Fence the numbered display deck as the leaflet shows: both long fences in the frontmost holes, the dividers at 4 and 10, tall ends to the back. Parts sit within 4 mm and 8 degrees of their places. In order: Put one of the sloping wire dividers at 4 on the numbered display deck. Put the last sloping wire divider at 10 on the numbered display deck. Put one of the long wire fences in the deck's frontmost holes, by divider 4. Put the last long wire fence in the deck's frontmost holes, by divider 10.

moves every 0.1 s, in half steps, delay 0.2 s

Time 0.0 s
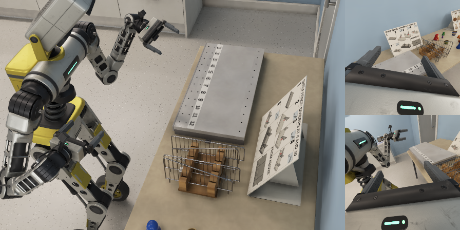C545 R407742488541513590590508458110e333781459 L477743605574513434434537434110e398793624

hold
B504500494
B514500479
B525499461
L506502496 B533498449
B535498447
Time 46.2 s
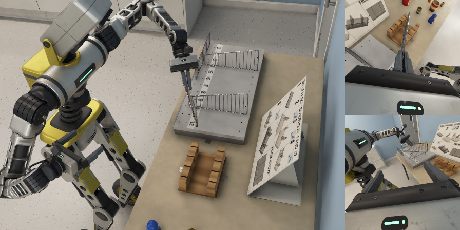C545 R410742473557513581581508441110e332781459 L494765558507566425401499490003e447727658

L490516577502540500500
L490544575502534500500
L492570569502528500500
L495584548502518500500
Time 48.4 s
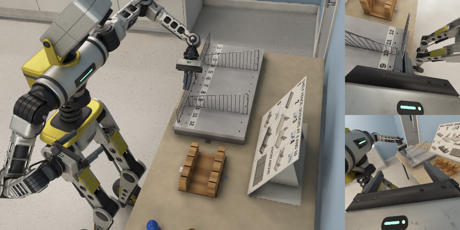C545 R410742473557513581581509441110e332781459 L491792583479565427404502529003e447726658

L500508500e506494498
Le504496500
hold
hold
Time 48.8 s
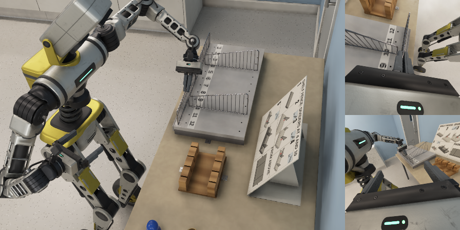C545 R410742473557513581581508441110e332781459 L491794583481566427404504529003e448725658

hold
L500502500500500500527
hold
hold
hold
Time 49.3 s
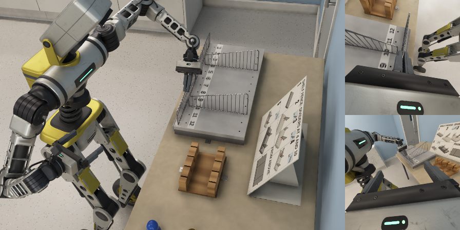C545 R410742473557513581581509441110e332781459 L491794583481566427404504529021e448725658

L498490500
L500470500
L498444502
L496420508
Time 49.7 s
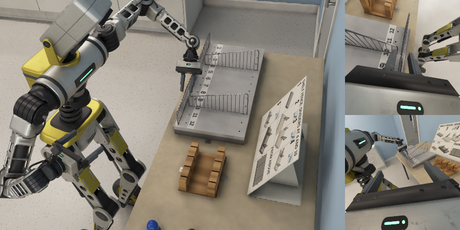C545 R410742473557513581581509441110e332781459 L491792583480566427404504529030e446725658

L493410522500500502530
L488412541
L485426547
L486448539
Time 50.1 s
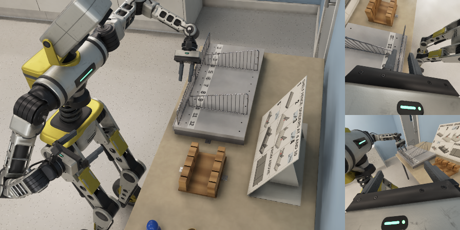C545 R410742473557513581581509441110e332781459 L490775586481566427404504529059e437725662

L491470525
hold
hold
hold
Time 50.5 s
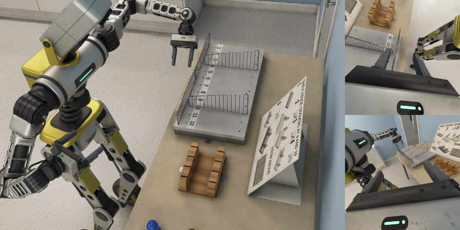C545 R410742473557513581581509441110e332781459 L488765594480566427404504529060e432726663

hold
hold
hold
hold
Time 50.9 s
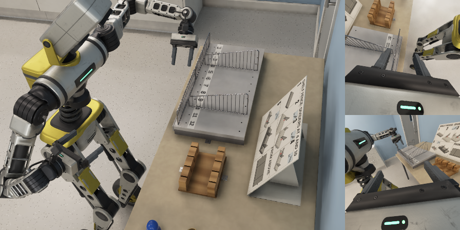C545 R410742473557513581581509441110e332781459 L488765594480565427404503529060e433726663

hold
hold
hold
hold
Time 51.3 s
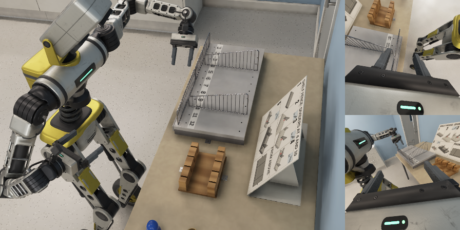C545 R410742473557513581581509441110e332781459 L488765594480565427404503529060e433726663

done
